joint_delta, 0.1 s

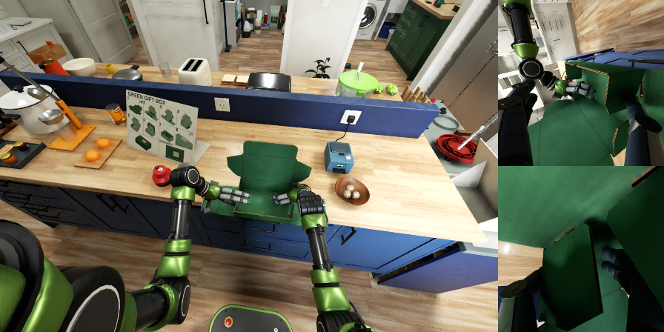R joints -11 2 97 -9 -46 -108, 617 -62 933, 41 58 -70, -77 63 8, 61, tips 0 -39 146, 12 39 147, -12 38 147. L joints 8 5 106 29 -101 -100, 500 103 1015, 1 -91 -41, 29 39 -87, 126, tips 0 76 146, 12 -74 147, -12 -73 147. Torso joints 709. Base. Head 8 50. Camera 107 12 1711, 64 9 -77, 14 -99 0

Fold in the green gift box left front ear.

R496498490482514507485t500501499i500492500m500500500 L469494494512518508500t500499500m500500500 B500500500
